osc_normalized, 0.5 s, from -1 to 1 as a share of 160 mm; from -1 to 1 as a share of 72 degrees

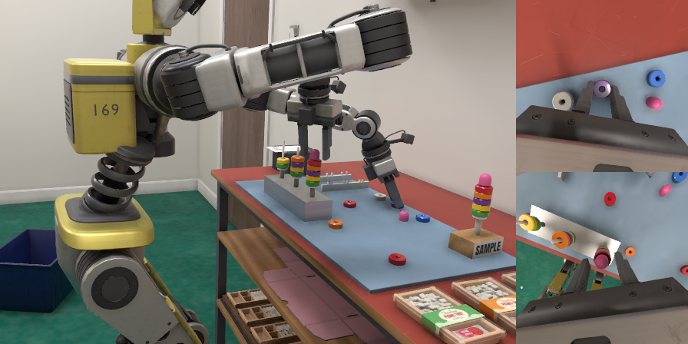R 385 -73 159, 15 10 -98, 52 -86 -1, 44. L 623 -89 25, 38 -22 -90, -49 -87 0, 29. Base. Camera -208 -993 386, 43 87 -25, 90 -43 4

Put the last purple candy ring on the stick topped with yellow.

[0.007, -0.176, 0.158, -0.003, 0.014, -0.019, 0.20, -0.086, 0.070, 0.303, 0.000, 0.000, 0.000, 0.56, 0.000, 0.000, 0.000]
